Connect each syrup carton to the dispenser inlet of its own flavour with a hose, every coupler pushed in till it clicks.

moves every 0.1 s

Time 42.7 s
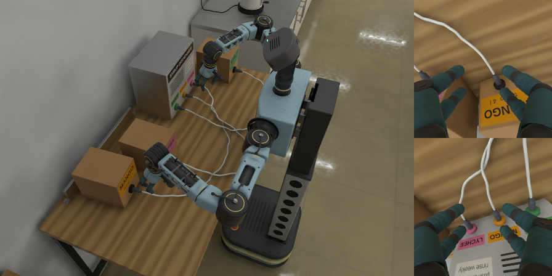C549 R502776577486598514430500429051t518467631i519534631m481534631r481466631e570722616 L454776430486598514430500428050t519533631i519467631m481466631r481534631e524733379

hold
hold
hold
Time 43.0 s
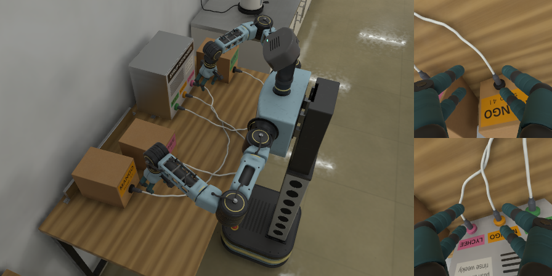C549 R502776577486598514430500429051t518467631i519534631m481534631r481466631e570722616 L454776430486598514430500428050t519533631i519467631m481466631r481534631e524733379

done
